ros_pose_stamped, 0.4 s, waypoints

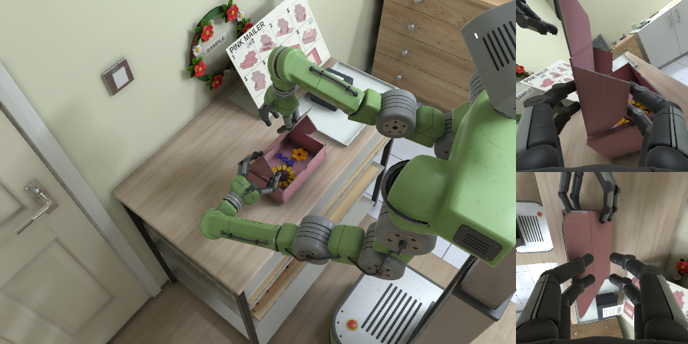R 555 19 263, 18 -2 -98, 98 2 18, 22, tips 18 -19 147, 18 19 147, -18 19 147, -18 -19 147. L 551 94 131, 7 -99 -8, -80 -1 -60, 66, tips 19 41 146, 18 -41 147, -18 -41 147, -18 40 147. Base. Camera -13 676 1265, 41 -40 -82, -77 -64 -8
right_pose: {position: {x: 0.5553, y: 0.0185, z: 0.2629}, orientation: {x: 0.697, y: 0.712, z: 0.055, w: 0.070}}
right_gripper: {position: 0.0224}
right_thumb: {thumb_x: 0.0181, thumb_y: -0.0192, thumb_z: 0.1466}
right_index: {index_x: 0.0184, index_y: 0.0192, index_z: 0.1470}
right_middle: {middle_x: -0.0184, middle_y: 0.0186, middle_z: 0.1469}
right_ring: {ring_x: -0.0184, ring_y: -0.0192, ring_z: 0.1465}
left_pose: {position: {x: 0.5510, y: 0.0945, z: 0.1314}, orientation: {x: 0.354, y: -0.646, z: 0.615, w: 0.281}}
left_gripper: {position: 0.0661}
left_thumb: {thumb_x: 0.0187, thumb_y: 0.0413, thumb_z: 0.1463}
left_index: {index_x: 0.0184, index_y: -0.0407, index_z: 0.1466}
left_middle: {middle_x: -0.0184, middle_y: -0.0413, middle_z: 0.1469}
left_ring: {ring_x: -0.0184, ring_y: 0.0397, ring_z: 0.1469}
base: {forward: 0.0000, left: 0.0000, turn_left: 0.000}

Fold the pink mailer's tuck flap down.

right_pose: {position: {x: 0.5578, y: 0.0203, z: 0.2562}, orientation: {x: 0.702, y: 0.707, z: 0.060, w: 0.060}}
right_gripper: {position: 0.0222}
right_thumb: {thumb_x: 0.0182, thumb_y: -0.0189, thumb_z: 0.1466}
right_index: {index_x: 0.0184, index_y: 0.0198, index_z: 0.1470}
right_middle: {middle_x: -0.0184, middle_y: 0.0187, middle_z: 0.1468}
right_ring: {ring_x: -0.0184, ring_y: -0.0201, ring_z: 0.1465}
left_pose: {position: {x: 0.5500, y: 0.0940, z: 0.1251}, orientation: {x: 0.345, y: -0.649, z: 0.620, w: 0.276}}
left_gripper: {position: 0.0644}
left_thumb: {thumb_x: 0.0187, thumb_y: 0.0415, thumb_z: 0.1463}
left_index: {index_x: 0.0184, index_y: -0.0387, index_z: 0.1465}
left_middle: {middle_x: -0.0184, middle_y: -0.0418, middle_z: 0.1469}
left_ring: {ring_x: -0.0184, ring_y: 0.0497, ring_z: 0.1469}
base: {forward: 0.0001, left: 0.0000, turn_left: 0.000}
